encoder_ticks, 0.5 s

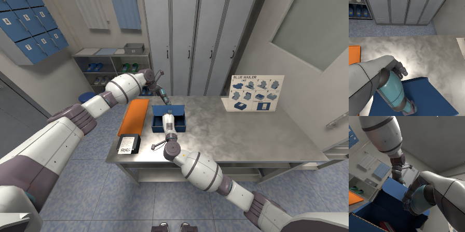R joints 25 21 -55 111 -65 -57 81, 637 43 960, 85 3 -53, 53 1 85, 0, tips 20 50 152, 30 64 155, 6 63 154. L joints 73 26 -65 65 84 -76 53, 776 42 952, -55 -55 -63, -75 -2 67, 88, tips 20 -3 153, 30 -111 155, 6 -110 154. Torso joints 554. Base. Head 0 48. Camera 125 0 1533, 67 0 -74, 0 -100 0
2331,2289,1419,3307,1314,1397,2971,0,20,50,152,30,64,155,6,63,154,2877,2346,1310,2784,3006,1182,2646,88,20,-3,153,30,-111,155,6,-110,154,554,0,0,2048,2048,2592

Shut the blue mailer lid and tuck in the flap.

2331,2288,1420,3304,1315,1396,2970,0,21,52,152,30,62,154,6,63,155,2877,2346,1310,2783,3007,1182,2644,86,21,-5,153,30,-111,154,6,-111,154,554,0,0,2048,2049,2592
